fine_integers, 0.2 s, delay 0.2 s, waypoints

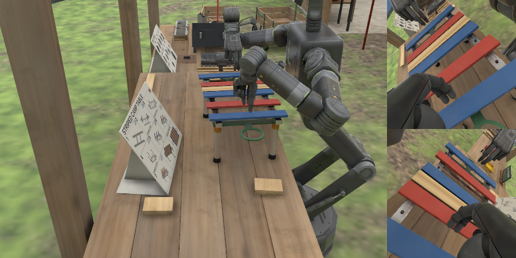R 323 -57 1071, 1 -6 -100, -6 100 -6, 58, tips 15 10 124, 24 83 125, 6 84 125, -10 40 66, -22 39 59. L 314 350 1068, 0 10 -99, -9 99 10, 58, tips 15 -10 124, 24 -83 125, 6 -84 125, -10 -40 66, -22 -39 60. Base. Camera 507 1628 1717, 1 -86 -51, -100 0 -1
32322,-5701,107066,-941,31318,-999,5849,1504,1023,12419,2370,8330,12500,625,8415,12548,-964,3996,6592,-2162,3921,5917,31399,34968,106771,1343,-31346,-1591,5838,1477,-1016,12437,2393,-8350,12507,639,-8359,12528,-1019,-4004,6587,-2174,-3880,5974,0,0,0

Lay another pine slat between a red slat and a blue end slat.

31337,-18702,104066,-534,31416,-448,5843,1511,1033,12421,2349,8317,12482,628,8383,12543,-965,3997,6605,-2139,3923,5884,31463,35031,106754,1276,-31365,-1533,5976,1474,-1028,12439,2414,-8446,12524,643,-8368,12508,-1025,-4001,6575,-2147,-3876,5983,-1,9,0
